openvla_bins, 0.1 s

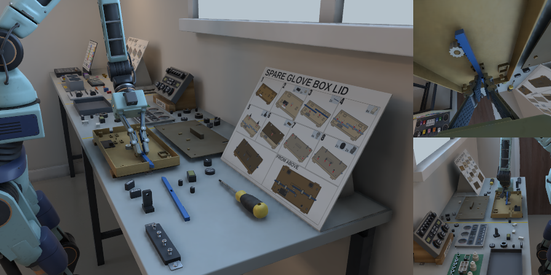R -189 32 1055, 32 88 -36, 90 -16 40, 9. Base. Camera 422, -1 -94 -33

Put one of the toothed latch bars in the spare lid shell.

128 130 129 128 128 128 0 128 128 128
